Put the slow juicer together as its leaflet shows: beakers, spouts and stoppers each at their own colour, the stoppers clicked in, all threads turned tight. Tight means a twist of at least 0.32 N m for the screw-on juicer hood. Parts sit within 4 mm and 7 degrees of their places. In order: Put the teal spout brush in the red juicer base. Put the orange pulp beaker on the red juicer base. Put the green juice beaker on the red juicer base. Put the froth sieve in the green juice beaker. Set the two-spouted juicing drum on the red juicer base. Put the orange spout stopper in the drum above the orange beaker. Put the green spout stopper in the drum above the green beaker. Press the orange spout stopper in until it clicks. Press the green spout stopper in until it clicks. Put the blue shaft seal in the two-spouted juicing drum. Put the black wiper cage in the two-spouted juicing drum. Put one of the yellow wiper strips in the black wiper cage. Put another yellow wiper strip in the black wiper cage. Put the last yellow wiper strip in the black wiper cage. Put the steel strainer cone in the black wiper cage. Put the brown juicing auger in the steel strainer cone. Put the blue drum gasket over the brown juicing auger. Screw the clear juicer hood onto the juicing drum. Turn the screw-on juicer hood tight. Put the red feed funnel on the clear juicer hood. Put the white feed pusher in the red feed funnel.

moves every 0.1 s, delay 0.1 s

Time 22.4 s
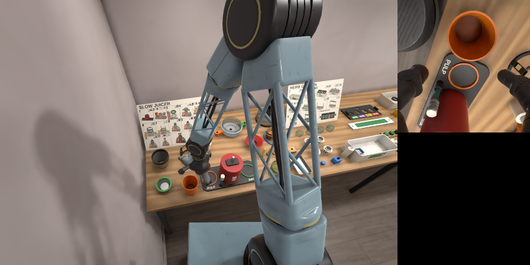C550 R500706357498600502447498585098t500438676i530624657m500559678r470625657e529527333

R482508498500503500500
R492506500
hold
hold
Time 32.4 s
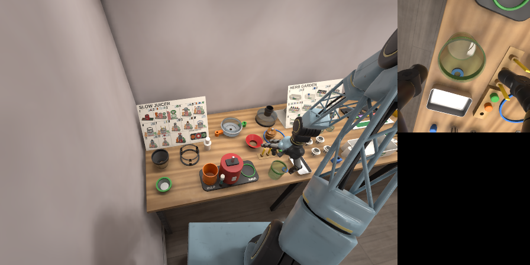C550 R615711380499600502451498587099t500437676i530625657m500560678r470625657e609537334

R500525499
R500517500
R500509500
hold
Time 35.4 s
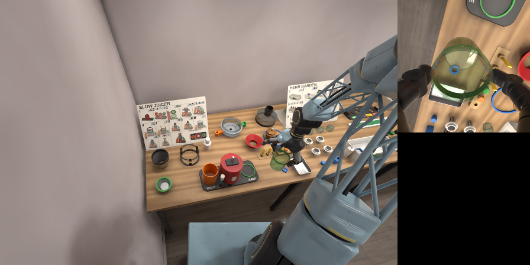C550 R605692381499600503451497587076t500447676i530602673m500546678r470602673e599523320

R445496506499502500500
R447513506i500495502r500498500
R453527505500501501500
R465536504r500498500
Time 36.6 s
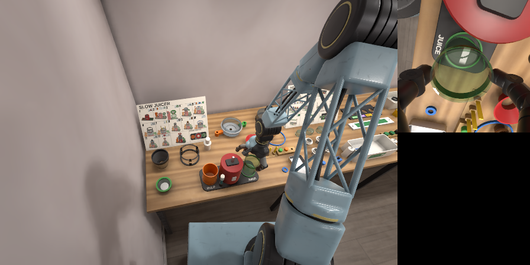C550 R577712383499600502454498589076t500447676i530595676m500546678r470595676e583534343

R499502501
R499504502
R499504503501500499500
R499505502
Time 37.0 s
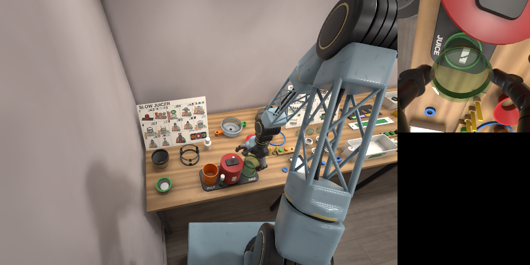C550 R576713384499600502454497589076t500447676i530595676m500546678r470595676e582535344

R499507500
R500509500
R500509500
R500507500
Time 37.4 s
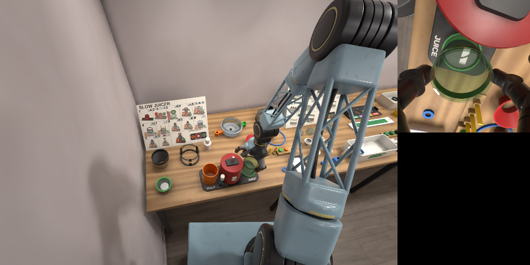C550 R576717384499600503454497589076t500447676i530595676m500546678r470595676e580537347

R500503500
hold
hold
R500501500501501500500t500511499m500483497
Rt500504500m500494500
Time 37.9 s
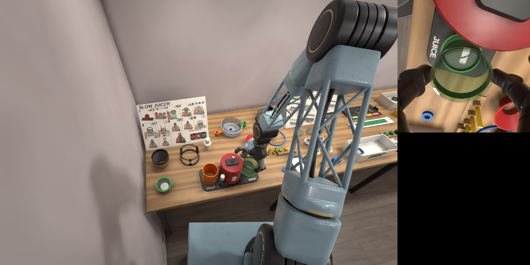C550 R576718384499600503454497589076t500447676i530595676m500546678r470595676e580538348

R500500500t500499500m500501500
hold
Rt500499500m500501500
hold
Rt500497501m500502500
R500498500t500490501i500510495m500507500r500510495
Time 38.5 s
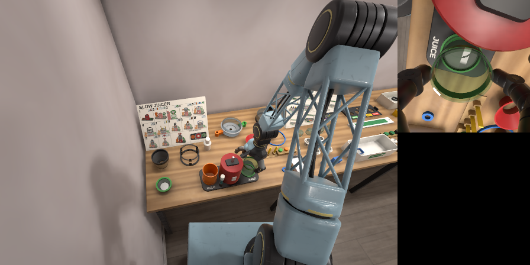C550 R576718384499600504455496589080t500444676i530595676m500548678r470595676e580538348

R500489500t500484501i500517491m500510500r500516491
R499478499t500487500i500517490m500511500r500517491
R492468498499502500500t500492499i500516489m500509500r500515490
R483464497499504500500t500497499i500513490r500513491
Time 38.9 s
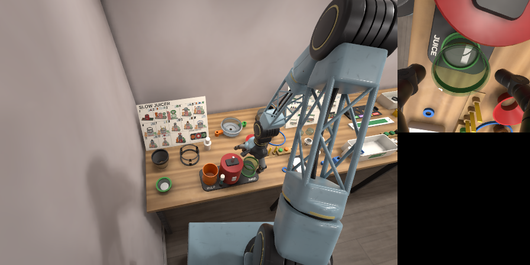C550 R576712384499600504455496589104t500431677i530611667m500558678r470611667e580532341

R470471494500507500500t500500499r500511491
R459481492500509500500i500506496
R453488491499511500500t500502500i500504497
R451492491499512500500t500502500r500502498
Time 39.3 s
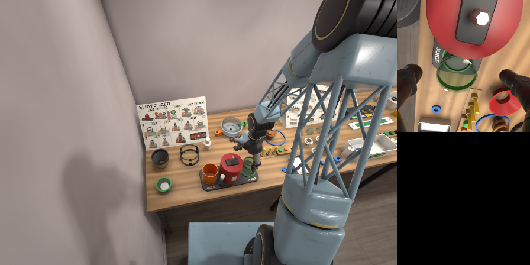C550 R562700381500600504465497594109t500430676i530623658m500562678r470623658e567524334

R452493491500513501500t500503500
R452494490500514501500t500503500i500504496
R452495490499514500500t500503500i500505496
R451496491499514500500t500503500
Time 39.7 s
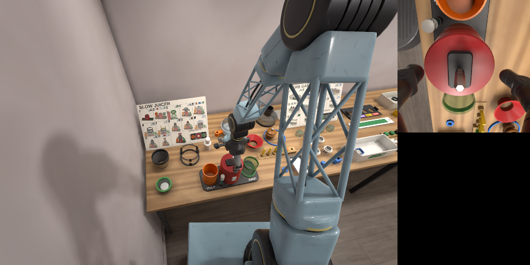C550 R541697377500600503486497599106t500432676i530621660m500562678r470624657e549521331

R452498491500514501500t500503500
R454499491500514501500i500501499
R453501490500515500500
R452502491500515500500
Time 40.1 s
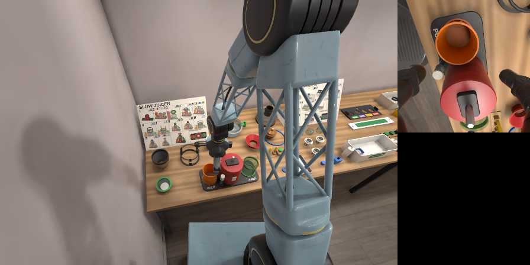C550 R520697373501600503508497600104t500435676i530625657m500562678r470624657e533521327

R451504490500515501500
R452505490500515501500
R453506491500515500500
R452508490500514500500
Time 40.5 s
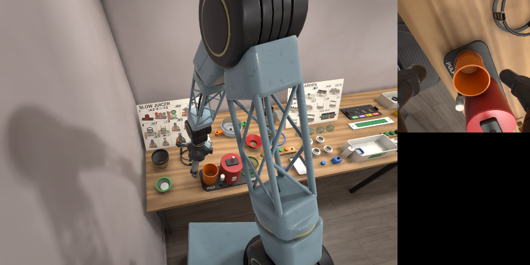C550 R499699368501600502531497595103t500435676i530625657m500562678r470624657e517524323

R452509491500514501500
R453511491500513501500
R454513491500512500500
R454515490500511500500
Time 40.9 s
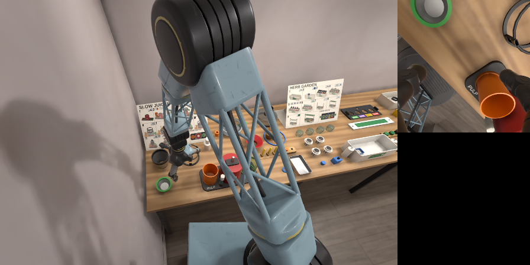C550 R479703364502600502551498586103t500435676i530625657m500562678r470624657e500530320

R456519491501511501500
R460525492501510501500e467523500
R469531494500506500500
R479533496500503500500
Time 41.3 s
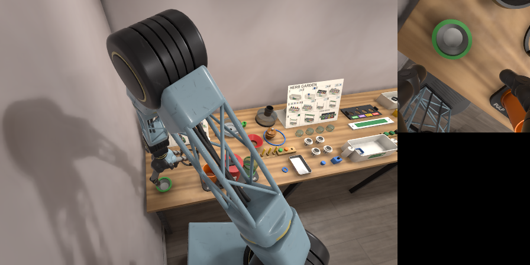C550 R461713360502600502564497577103t500435676i530625657m500562678r470624657e485540319

R489527498
R496518498
R500508500
R501502500
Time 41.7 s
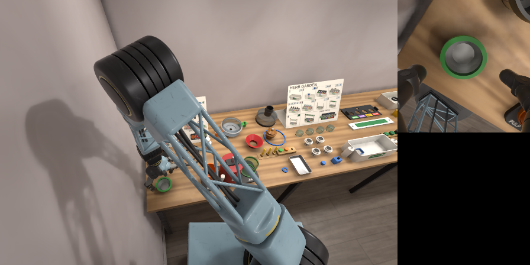C550 R457723359503600501565497576103t500435676i530625657m500562678r470624657e480547322

hold
hold
R501509500
R501519501500500501500
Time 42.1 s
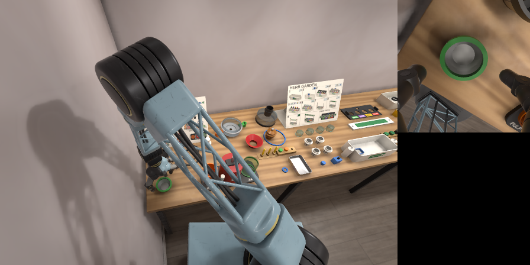C550 R457723359502600502565497576103t500435676i530625657m500562678r470624657e480548323

R501526501
R501526501
R501520500
R501513500
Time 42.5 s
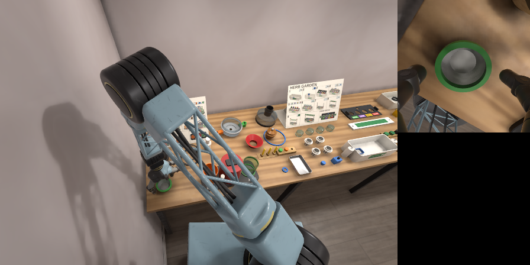C550 R457734359502600501565498576103t500435676i530625657m500562678r470624657e477556329

R500506500
hold
hold
hold
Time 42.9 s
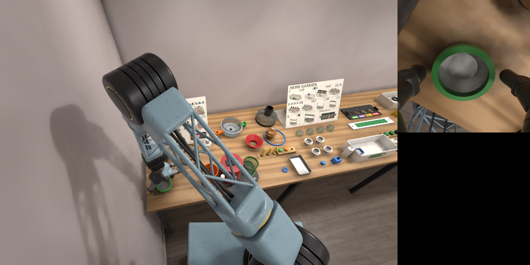C550 R457737359501600501565498576103t500435676i530625657m500562678r470624657e476557329

R501499500500501500500t500503500m500497500
Rt500504500m500496500
R500500500t500504500
Rt500503500m500496500
Rt500503500m500496500
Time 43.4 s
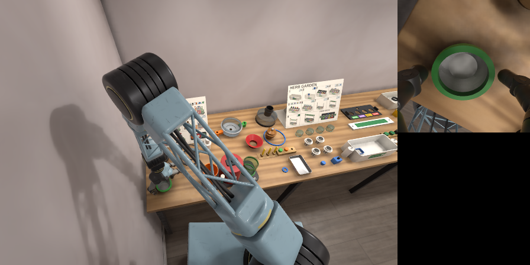C550 R457737359501600501565498576095t500439676i530625657m500558678r470624657e476557329

Rm500496500
Rt500503500m500496500
Rt500503500m500495500
Rt500503500m500495500
Rt500503500m500495500
Rt500503500m500495500
